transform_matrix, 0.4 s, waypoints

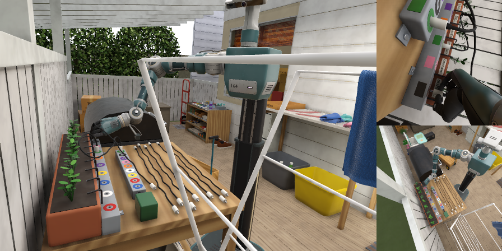R 527 -513 77, 48 -76 -44, 86 51 7, 2, tips 18 34 106, 18 57 108, 7 45 62, -10 43 56, -22 42 50. Base. Camera 1053 484 421, -76 -61 -25, -64 77 6
matrix: -0.169 0.860 0.482 0.527 0.416 0.506 -0.756 -0.513 -0.893 0.074 -0.443 0.077; gripper: 0.002; thumb: 0.018 0.034 0.106; index: 0.018 0.057 0.108; middle: 0.007 0.045 0.062; ring: -0.010 0.043 0.056; little: -0.022 0.042 0.050
base: 0.000 0.000 0.000

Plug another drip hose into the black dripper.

matrix: -0.169 0.859 0.482 0.528 0.416 0.506 -0.755 -0.513 -0.893 0.073 -0.443 0.070; gripper: 0.000; thumb: 0.019 0.043 0.102; index: 0.020 0.046 0.103; middle: 0.007 0.044 0.063
